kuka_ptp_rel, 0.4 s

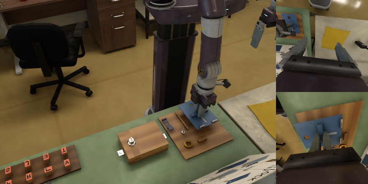R joints -5 55 29 84 0 12 87, 443 -156 61, 0 0 -100, 99 13 0, 13. L joints -16 23 6 113 0 38 17, 411 86 324, 0 0 -100, 0 100 0, 94. Torso joints 888. Base. Camera 1000 -579 818, -69 20 -70, 30 95 -2

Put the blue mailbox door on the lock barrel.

R: PTP_REL {A1 7.72, A2 -5.72, A3 -0.90, A4 2.95, A5 0.70, A6 3.47, A7 -26.35}
R: GRIP(0.0)
L: PTP_REL {A1 -0.02, A2 0.16, A3 -0.04, A4 -0.20, A5 -0.01, A6 0.12, A7 0.03}
